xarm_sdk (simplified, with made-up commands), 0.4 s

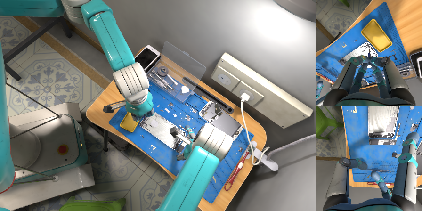R 640 -271 80, 0 0 -100, 99 -14 0, 16, tips 0 -15 111, 93 0 111, 0 14 111, -95 0 110. L 529 -92 94, 10 -6 -99, -73 68 -11, 3, tips 0 8 123, 8 0 123, 0 -9 123, -10 0 123. Base. Camera 474 -329 785, 15 33 -93, 95 -30 5
right.set_servo_cartesian([640.3, -271.4, 80.4, -179.8, -0.2, 81.8])
right.set_gripper_position(105)
right.move_thumb(0.0, -14.6, 111.3)
right.move_index(93.0, 0.0, 111.4)
right.move_middle(0.0, 14.5, 110.8)
right.move_ring(-95.1, 0.0, 109.6)
left.set_servo_cartesian([529.3, -91.9, 93.9, -173.6, 1.3, -132.8])
left.set_gripper_position(23)
left.move_thumb(0.0, 8.3, 122.7)
left.move_index(8.4, 0.0, 122.9)
left.move_middle(0.0, -8.6, 123.1)
left.move_ring(-9.5, 0.0, 123.5)
base.move(0.0, 0.0, 0.0)

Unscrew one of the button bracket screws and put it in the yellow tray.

right.set_servo_cartesian([640.4, -271.3, 80.3, -179.8, -0.2, 81.8])
right.set_gripper_position(106)
right.move_index(96.1, 0.0, 107.7)
right.move_middle(0.0, 14.7, 111.0)
right.move_ring(-96.5, 0.0, 108.3)
left.set_servo_cartesian([528.9, -89.6, 92.3, -174.3, -2.8, -94.1])
left.set_gripper_position(0)
left.move_thumb(1.0, -2.6, 116.7)
left.move_index(-8.6, 3.0, 112.9)
left.move_middle(2.0, 7.4, 113.1)
left.move_ring(8.4, 3.0, 112.5)
